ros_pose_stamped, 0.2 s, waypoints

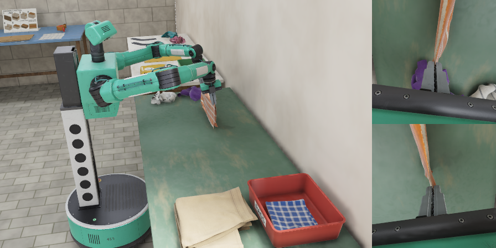R 670 -186 172, 18 -1 -98, 98 -2 18, 2. L 673 160 173, 18 0 -98, -98 3 -18, 2. Base. Camera 226 -1994 968, 14 88 -45, 99 -17 -3
right_pose: {position: {x: 0.6701, y: -0.1859, z: 0.1723}, orientation: {x: 0.711, y: 0.697, z: 0.060, w: 0.068}}
right_gripper: {position: 0.0022}
left_pose: {position: {x: 0.6729, y: 0.1600, z: 0.1730}, orientation: {x: -0.695, y: 0.713, z: -0.061, w: 0.064}}
left_gripper: {position: 0.0022}
base: {forward: 0.0000, left: 0.0000, turn_left: 0.000}

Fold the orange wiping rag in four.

right_pose: {position: {x: 0.7024, y: -0.1906, z: 0.1861}, orientation: {x: 0.709, y: 0.695, z: 0.080, w: 0.090}}
right_gripper: {position: 0.0002}
left_pose: {position: {x: 0.7062, y: 0.1552, z: 0.1868}, orientation: {x: -0.693, y: 0.711, z: -0.082, w: 0.084}}
left_gripper: {position: 0.0000}
base: {forward: -0.0001, left: 0.0000, turn_left: 0.000}
